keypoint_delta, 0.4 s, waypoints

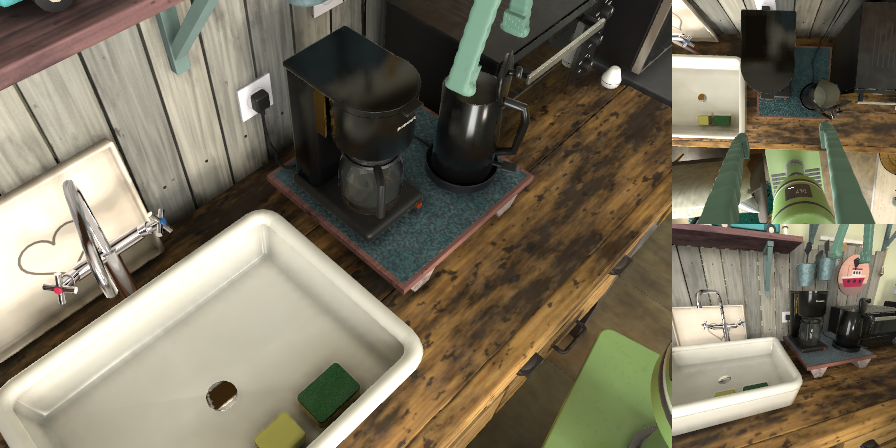R 205 538 709, -3 100 2, 60 0 80, 140. Camera 966, -2 79 61, 100 2 0

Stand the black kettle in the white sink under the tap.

R571575524406468586457488537
